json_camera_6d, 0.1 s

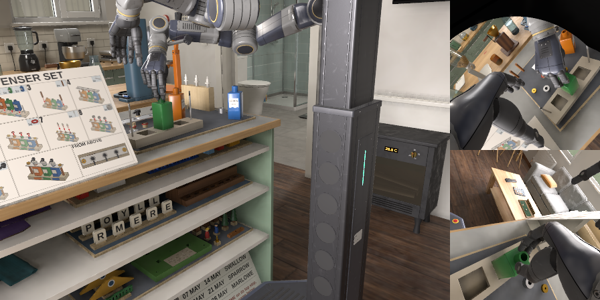R -208 -181 1251, 5 95 30, -8 31 -95, 20, tips 15 28 124, 24 63 126, 6 64 125, -10 43 56, -22 42 51. L -263 -257 1099, 4 95 31, 47 26 -84, 96, tips 15 12 123, 21 -106 124, 4 -106 125, -13 -107 122, -28 -104 102. Base. Camera 1247, -3 -95 -32
{"right": {"position": [-0.208, -0.181, 1.251], "rotation": [0.995, -0.020, -0.094, -0.083, 0.305, -0.949], "gripper": 0.020, "thumb": [0.015, 0.028, 0.124], "index": [0.024, 0.063, 0.126], "middle": [0.006, 0.064, 0.125], "ring": [-0.010, 0.043, 0.056], "little": [-0.022, 0.042, 0.051]}, "left": {"position": [-0.263, -0.257, 1.099], "rotation": [0.881, -0.180, 0.438, 0.472, 0.261, -0.842], "gripper": 0.096, "thumb": [0.015, 0.012, 0.123], "index": [0.021, -0.106, 0.124], "middle": [0.004, -0.106, 0.125], "ring": [-0.013, -0.107, 0.122], "little": [-0.028, -0.104, 0.102]}, "base": [0.000, 0.000, 0.000]}

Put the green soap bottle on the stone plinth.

{"right": {"position": [-0.210, -0.208, 1.242], "rotation": [0.995, -0.020, -0.093, -0.083, 0.305, -0.949], "gripper": 0.031, "thumb": [0.015, 0.021, 0.124], "index": [0.024, 0.072, 0.126], "middle": [0.006, 0.071, 0.125], "ring": [-0.010, 0.041, 0.060], "little": [-0.022, 0.040, 0.055]}, "left": {"position": [-0.263, -0.258, 1.099], "rotation": [0.881, -0.179, 0.438, 0.472, 0.261, -0.842], "gripper": 0.096, "thumb": [0.015, 0.012, 0.123], "index": [0.021, -0.106, 0.124], "middle": [0.004, -0.106, 0.125], "ring": [-0.013, -0.107, 0.122], "little": [-0.028, -0.104, 0.102]}, "base": [0.000, 0.000, 0.000]}
